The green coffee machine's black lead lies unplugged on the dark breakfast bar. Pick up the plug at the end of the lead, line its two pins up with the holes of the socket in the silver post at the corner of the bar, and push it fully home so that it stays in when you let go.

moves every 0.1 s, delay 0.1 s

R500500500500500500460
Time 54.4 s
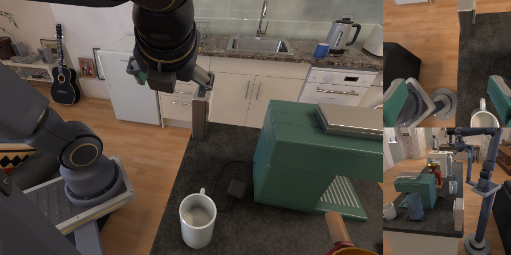C539 R491541329495574567598517489096e420499298

R502501500499500499460
R505502501497501499460
R509504501493503497500
R514506502488505495460
R518507502486506494464
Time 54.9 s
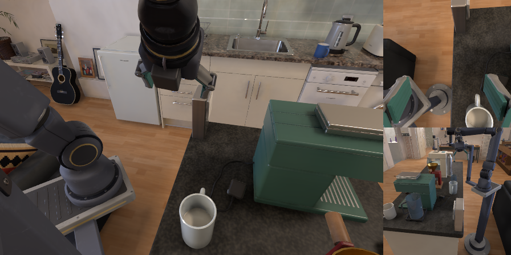C539 R495542330501581559598511483081e420498300

R520509502485506494500
R520511502485506493500
R520512503485506493500
R521514503485507493500
R521517502485507493500
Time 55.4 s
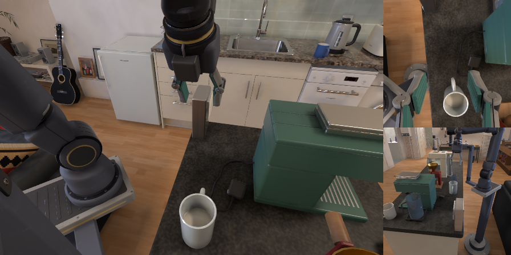C539 R507549331517593532595493471053e422496307

R521520502486507493500
R522524503486507493500
R523530503486508494500
R522536503487508495500
R520541503490506495500
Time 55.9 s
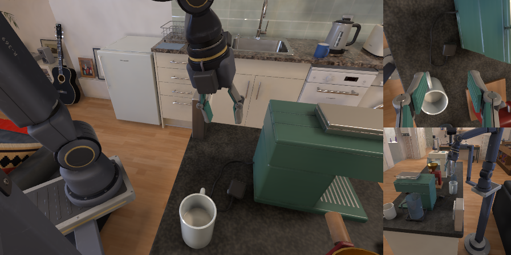C539 R519564333530595504589474463053e431493316

R517545502493505496500
R514548502496504498500
R511549502499503500500
R507548501501502501500
R504547500503502502500
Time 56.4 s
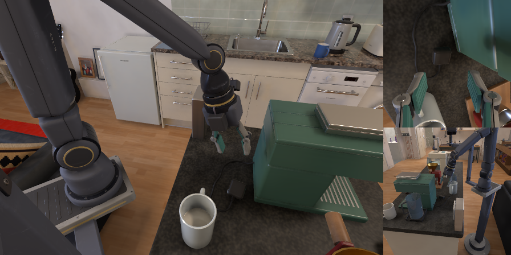C539 R526590334532595496586469459053e448493327

R502538500504501502500
R501525500503500501500
R500513500502500500500
R500506500
hold
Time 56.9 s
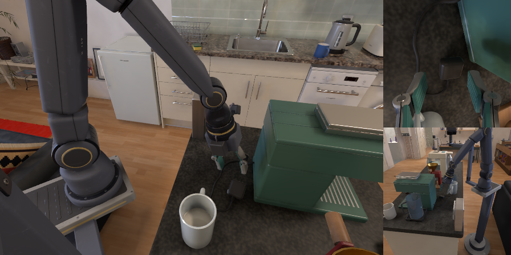C539 R527602334530595500586473457053e458495331

hold
R500501499500500501500
R501504498499501503500
R503507496497502504500
R506512493494503508500
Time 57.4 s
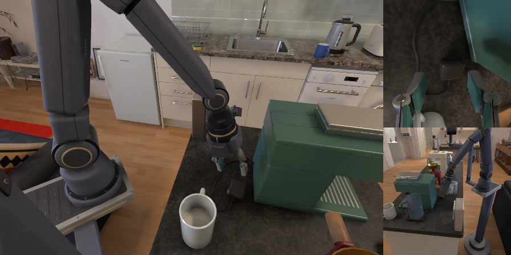C539 R528604333526596497586475456053e461496333

R507518491492504511500
R508521492492504513500
R507520493492504513500
R504518494492504512500
R502515497493504510500
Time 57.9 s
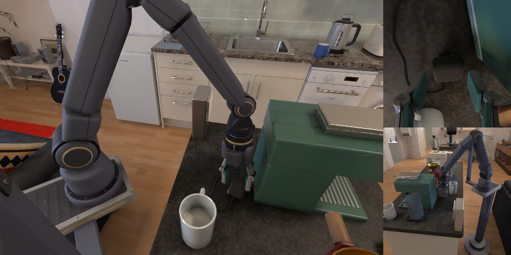C539 R531615329503598481587489452053e478505342

R501511499495503507500
R500507500497502504500
R500504500498501502500
hold
hold
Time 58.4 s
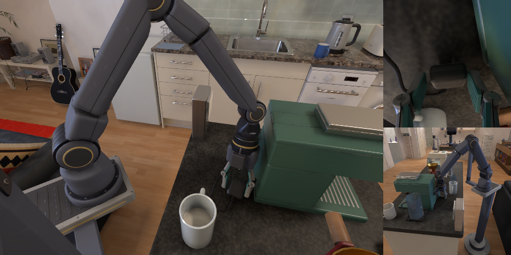C539 R531618329494597476586493450053e483509346

hold
R500500500500500500480
hold
hold
hold
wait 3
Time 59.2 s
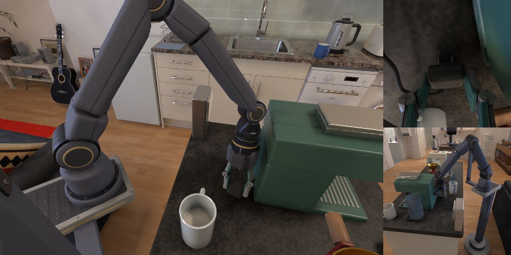C539 R531618329494597476586493450044e483509346

hold
hold
hold
R499497500
R498492501
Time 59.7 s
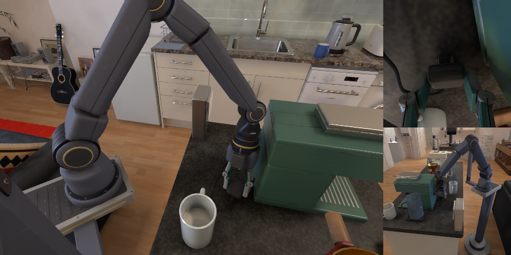C539 R531618329494597476586493450043e483509346

R496485504500499500500
R494476507
R492472508501498501500
R492474508501495503500
R493478509502493504500
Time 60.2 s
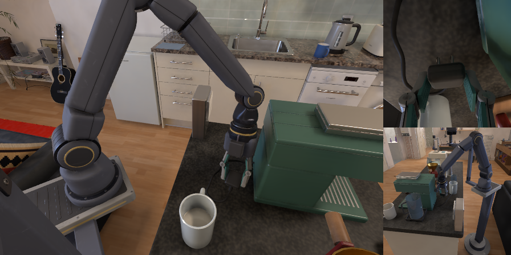C539 R528607332494597477588494453043e474503344

R495482511503491505500
R495487512503488506500
R496491513504486506500
R498493515505485507500
R498494516505485507500
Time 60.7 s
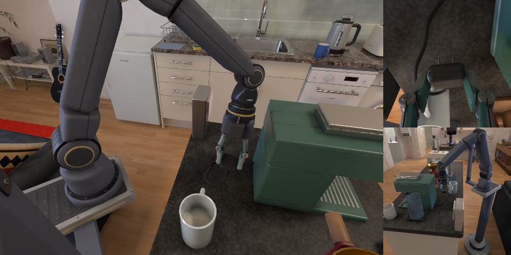C539 R526599338489598481596505473043e471501341

R499495518505486507500
R499495520506486507500
R500495521506485507500
R501494522507485507500
R501495523507485507500
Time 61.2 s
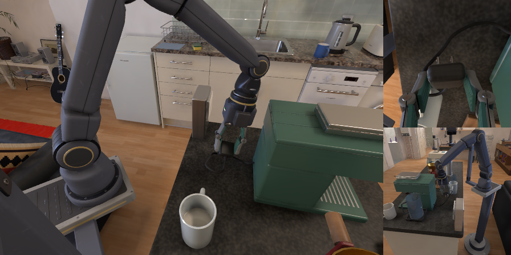C539 R525596349481597486598520502043e474503342

R501495524508486507500
R502495525508486507500
R502496525508486507500
R502496525508486506500
R503496524509487506500
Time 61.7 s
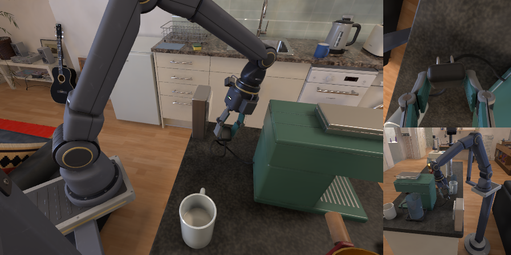C539 R526593363470595494590530532043e480506345

R503496524510487506500
R504496525510487506500
R504496525510487506500
R504497524510487507500
R504497524511488507500
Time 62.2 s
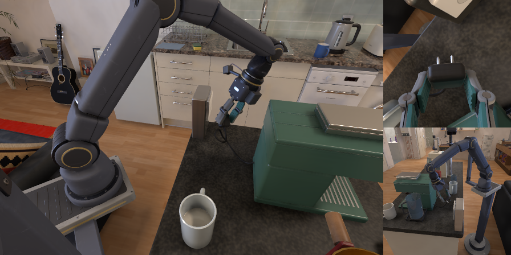C539 R528591376460592502574531559043e488513347

R504497522511488506500
R504497521512488505500
R504498521512488506500
R504498520512489506500
R504498518513489506500
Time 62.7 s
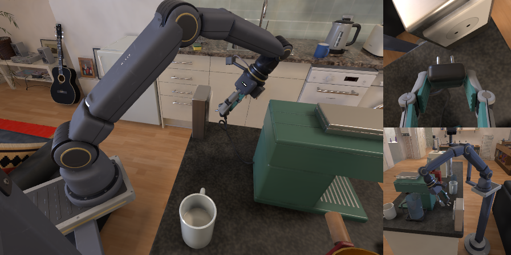C539 R530590388448585510555524580043e496522350

R504498517513490506500
R504498516513490505500
R504498515514490505500
R504498513513491505500
R503499510511493505500
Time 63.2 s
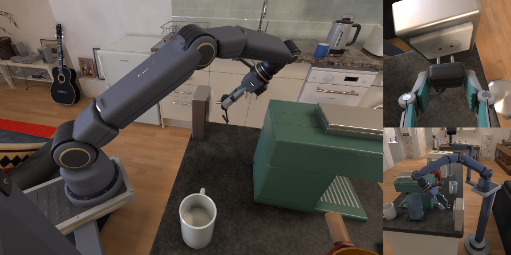C539 R532588397437576518536507593043e504534351

R502500507508495503500
R502500504
R501499502502499501500
hold
R500500501
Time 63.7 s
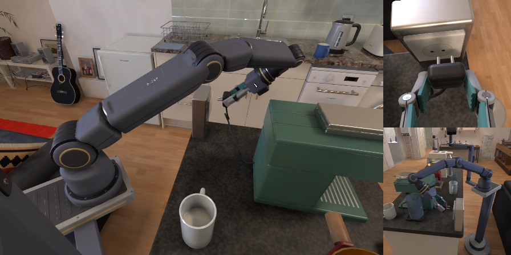C539 R533588399433571521529499596043e506539352

hold
hold
hold
R498503499501500501500
R497506498501500502500
R495511497502500504500
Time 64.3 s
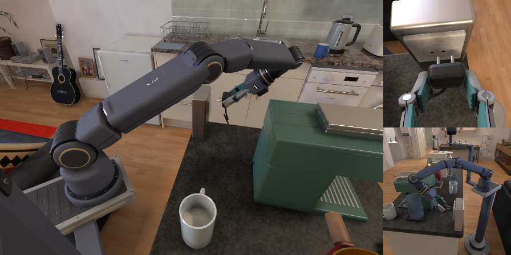C539 R533589399432570522529499596043e507539351

R493514497502499505500
R492514497502499505500
R491511498502500504500
R491507499501500503500
R492503500
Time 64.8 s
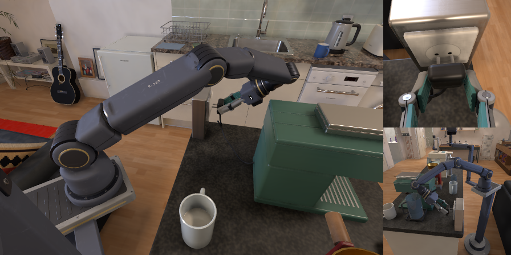C539 R528596398426563523528498596043e508539350

R493501501
R493500501
R495501501
R496501501
hold
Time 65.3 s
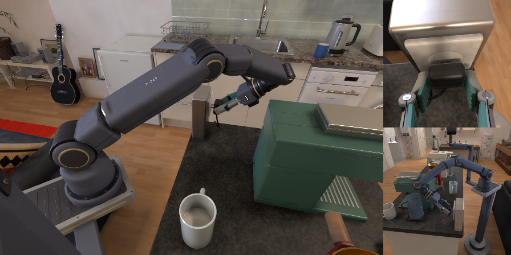C539 R526596398426563523529498596043e506537349

hold
R493501502
R490501503
R489501503
R489502503
R487502503
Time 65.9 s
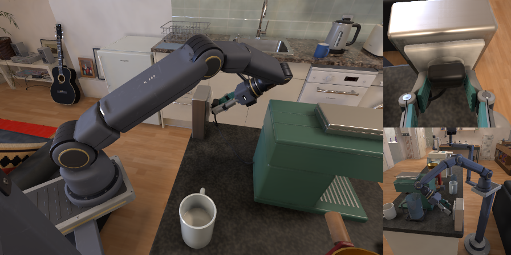C539 R524596399427564524529498596043e505534349

R486502504
R486502504
R485502504501498502500
hold
hold
R487502505500496503500
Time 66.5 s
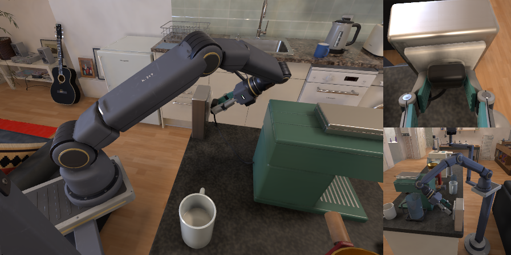C538 R523594401427565524529498596043e504532351

R488502505500494503500
hold
R491501504
R490501504
R489501504
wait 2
R492501503
R496500501500500500500
R499500500
R502500499
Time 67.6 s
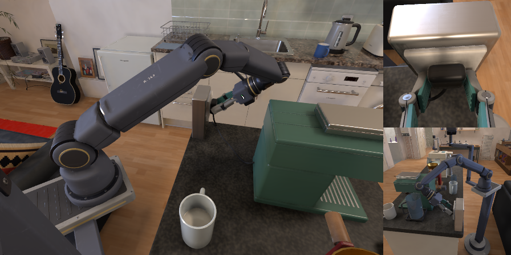C539 R523596399426564521525498597043e505535350

R503500499
hold
hold
R500500500
hold
hold
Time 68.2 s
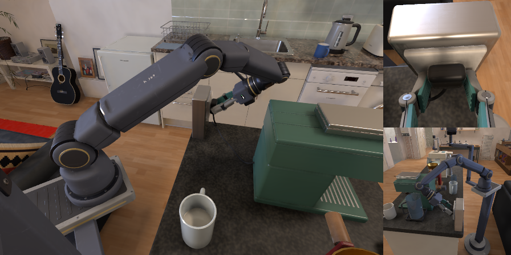C539 R523596399426564521525498597043e505535350

hold
R500500500500500500519
hold
hold
hold
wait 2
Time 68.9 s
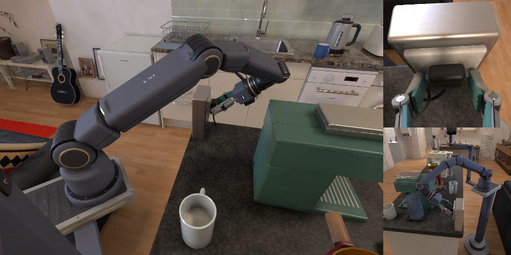C539 R523596399426564521525498597062e505535350

hold
R503498499500500499500
R508495498499500497500
R512491497498500493500
R513486497498500489500
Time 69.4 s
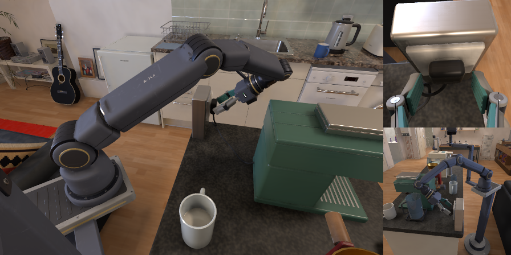C539 R526594398429568520525498597062e505534350

R514482497497500486500
R514479497496500484500
R512478498496500484500
R511479498497500484500
R508483498498500487500
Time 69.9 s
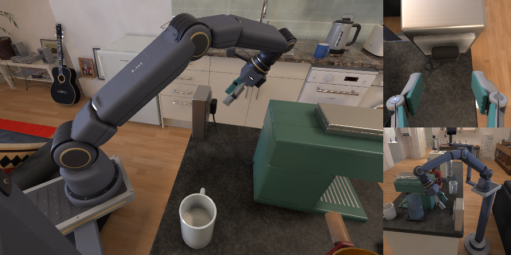C539 R533582397452586515524497597062e497523350

R505489498498500492500
R503495499499500496500
hold
hold
hold
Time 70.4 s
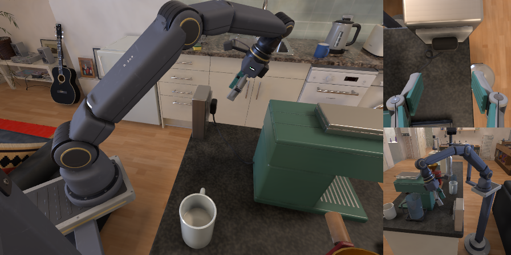C539 R535579396459590513524496597062e494520350

hold
hold
hold
hold
hold
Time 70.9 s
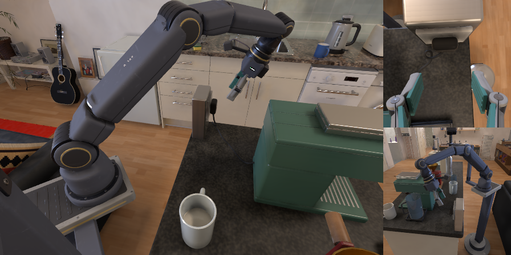C539 R535580396459590514524496597062e494520350

hold
hold
hold
hold
hold
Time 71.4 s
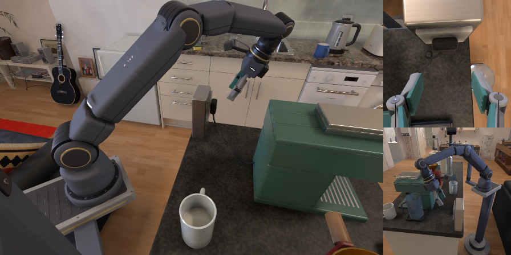C539 R535580396459590514524496597062e494520350

done
